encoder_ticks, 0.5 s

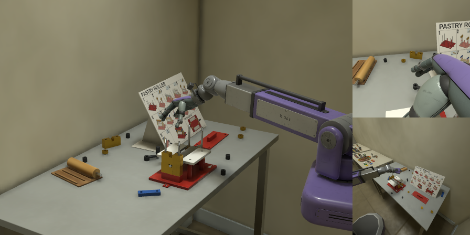R joints 30 92 115 31 -52 10, 731 -257 1079, 34 49 -80, 80 -60 -2, 93, tips 15 -8 122, 23 102 119, 6 103 123, -8 31 78, -18 33 70. Torso joints 712. Base. Camera 6 1676 1800, 32 -89 -32, -94 -34 1
2389,3097,115,2396,1456,2157,93,15,-8,122,23,102,119,6,103,123,-8,31,78,-18,33,70,712,0,0,2048

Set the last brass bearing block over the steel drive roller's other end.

2372,3083,140,2188,1576,2464,93,15,-9,122,23,102,120,6,103,123,-8,31,78,-18,33,70,712,0,0,2048
